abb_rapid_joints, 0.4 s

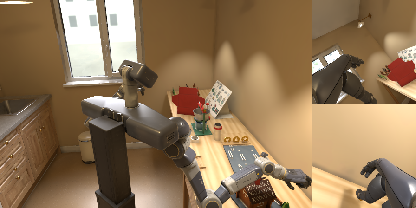R joints 72 34 -38 84 3 -51 26, 500 -623 158, 34 -26 -90, 54 -73 42, 41, tips 14 19 124, 24 75 126, 6 75 125, -10 41 66, -22 39 60. L joints 83 68 -54 118 32 -59 37, 520 419 460, 73 22 -64, -62 -19 -76, 96, tips 15 12 123, 21 -106 124, 4 -106 125, -13 -107 122, -28 -104 102. Torso joints 671. Base. Camera -569 -721 942, 67 64 -37, 68 -73 -4
T_ROB_R: MoveAbsJ [72.1,33.6,-38.0,84.3,3.2,-50.8,26.4], vmax, fine, tool0;
T_ROB_R: g_MoveTo 40.9;
T_ROB_R: Set_thumb [14.4,19.0,124.0];
T_ROB_R: Set_index [24.1,74.8,125.6];
T_ROB_R: Set_middle [6.1,74.9,125.2];
T_ROB_R: Set_ring [-10.1,40.6,66.2];
T_ROB_R: Set_little [-21.7,38.7,59.9];
T_ROB_L: MoveAbsJ [82.7,68.4,-54.3,118.2,31.6,-59.0,37.3], vmax, fine, tool0;
T_ROB_L: g_MoveTo 96.0;
T_ROB_L: Set_thumb [15.0,12.0,123.1];
T_ROB_L: Set_index [21.1,-105.7,124.2];
T_ROB_L: Set_middle [4.0,-106.2,125.3];
T_ROB_L: Set_ring [-12.6,-106.9,121.5];
T_ROB_L: Set_little [-28.2,-104.4,102.2];
Set_torso [670.9];
Set_base [0.0,0.0,0.0];

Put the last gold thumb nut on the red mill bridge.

T_ROB_R: MoveAbsJ [68.0,46.7,-34.9,61.4,11.0,-56.3,23.7], vmax, fine, tool0;
T_ROB_R: g_MoveTo 41.0;
T_ROB_R: Set_thumb [14.5,18.7,124.0];
T_ROB_R: Set_middle [6.0,74.0,125.1];
T_ROB_R: Set_ring [-10.2,40.4,65.5];
T_ROB_R: Set_little [-21.2,39.2,59.6];
T_ROB_L: MoveAbsJ [82.7,68.4,-54.3,118.3,31.5,-59.0,37.4], vmax, fine, tool0;
Set_base [0.1,0.2,0.0];
